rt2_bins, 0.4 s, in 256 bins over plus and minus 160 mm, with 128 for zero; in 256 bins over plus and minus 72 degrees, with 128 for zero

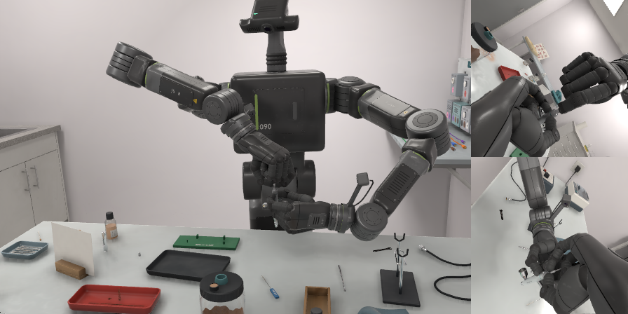R 447 -33 192, -1 5 -100, 40 92 4, 0, tips 18 36 106, 20 54 108, 6 44 63, -10 41 57, -22 41 51. L 437 -41 176, -65 -73 21, -74 67 2, 0, tips 18 -36 106, 19 -55 108, 7 -45 62, -11 -43 55, -23 -42 51. Base. Camera 1377 -72 502, -97 -5 -24, -4 100 -4

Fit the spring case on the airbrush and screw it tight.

0 128 127 128 127 128 91 255 128 128 128 128 128 128 128 128 128 128 129 127 128 128 128 128 128 128 128 128 128 255 128 128 128 128 128 128 128 128 128 128 128 128 128 128 128 128 128 128
